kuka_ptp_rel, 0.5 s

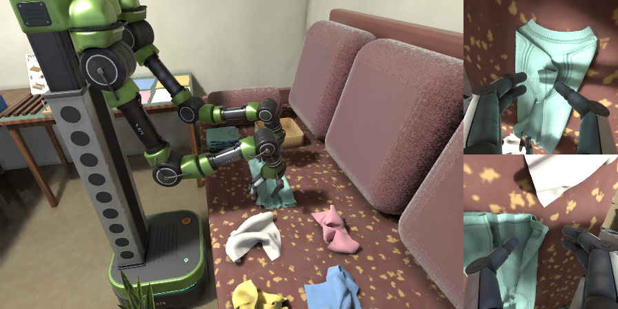R joints 7 10 101 8 -90 166, 512 -268 749, -31 0 -95, -94 -15 31, 69, tips 0 -43 146, 12 43 147, -12 42 146. L joints -28 30 72 -10 -83 -152, 577 -47 755, -31 -1 -95, 95 1 -31, 44, tips 0 31 145, 12 -30 146, -12 -30 146. Torso joints 519. Base. Camera 322 -1043 1454, 9 83 -55, 99 -14 -5

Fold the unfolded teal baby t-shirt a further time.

R: PTP_REL {A1 1.58, A2 -12.25, A3 10.52, A4 4.50, A5 19.36, A6 -4.26}
R: GRIP(69.7)
L: PTP_REL {A1 -4.63, A2 -9.78, A3 12.25, A4 -11.42, A5 10.31, A6 5.97}
L: GRIP(44.6)
